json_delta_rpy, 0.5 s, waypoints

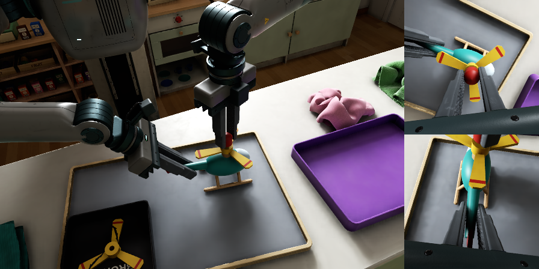R 562 153 780, 3 64 -77, 100 -6 0, 18. L 566 247 866, 0 -1 -100, -50 86 0, 26. Camera 1017 108 1349, -70 13 -71, 25 97 -6

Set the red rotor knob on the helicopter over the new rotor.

{"right": {"position": {"x": 0.3, "y": -0.2, "z": -0.2}, "rotation": {"roll": -0.1, "pitch": 0.0, "yaw": 0.0}, "grip": 0.01}, "left": {"position": {"x": 0.6, "y": 0.7, "z": -1.5}, "rotation": {"roll": 0.1, "pitch": -0.2, "yaw": -68.6}, "grip": 0.00}}
